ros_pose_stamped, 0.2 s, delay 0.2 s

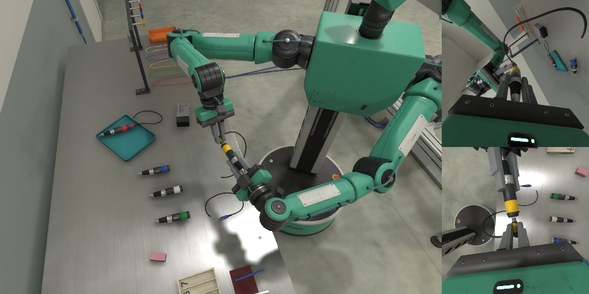R 464 -381 240, 24 24 -94, 74 -67 1, 11. L 525 -314 233, -68 -74 -1, 53 -47 -71, 25. Camera 999 -200 936, -57 -19 -80, -31 95 0
right_pose: {position: {x: 0.4639, y: -0.3808, z: 0.2403}, orientation: {x: -0.901, y: -0.399, z: -0.159, w: 0.065}}
right_gripper: {position: 0.0106}
left_pose: {position: {x: 0.5252, y: -0.3138, z: 0.2328}, orientation: {x: 0.491, y: 0.512, z: -0.704, w: 0.017}}
left_gripper: {position: 0.0249}

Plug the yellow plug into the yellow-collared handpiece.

right_pose: {position: {x: 0.4734, y: -0.3691, z: 0.2401}, orientation: {x: -0.901, y: -0.399, z: -0.160, w: 0.065}}
right_gripper: {position: 0.0001}
left_pose: {position: {x: 0.5248, y: -0.3138, z: 0.2333}, orientation: {x: 0.491, y: 0.512, z: -0.705, w: 0.017}}
left_gripper: {position: 0.0000}
